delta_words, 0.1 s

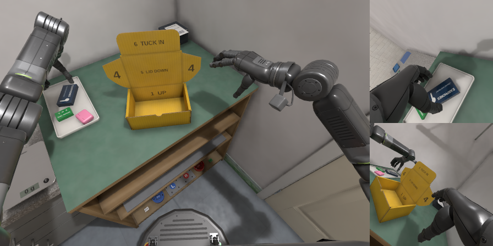R 120 349 407, -43 82 38, -61 -57 55, 96, tips 15 -12 123, 21 106 124, 4 106 125, -12 107 122, -28 104 102. L -492 443 510, 1 100 -1, 99 -1 15, 74, tips 15 -2 125, 21 -92 126, 4 -91 125, -12 -92 122, -27 -94 107. Base. Head -2 52. Camera 1366, -1 82 58, 100 1 0

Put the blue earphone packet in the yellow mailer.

R right 0t500500500i500500500m500500500r500501499l500499501 L left 3 away 2 ccw 1 close 1t500500500i500500500m500500500r500500500l500500500 B500500500
